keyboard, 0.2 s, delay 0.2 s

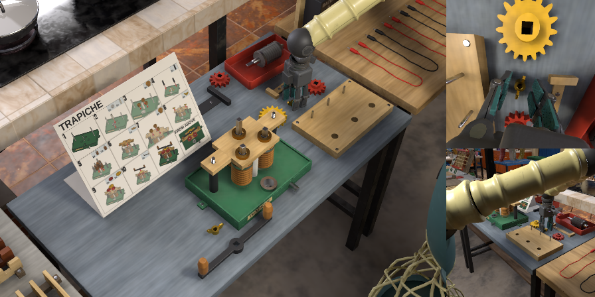R 231 1401 1441, 0 100 0, -51 0 86, 44. Base. Camera 1407, 0 75 66, 100 0 0

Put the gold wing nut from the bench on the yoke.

> x41
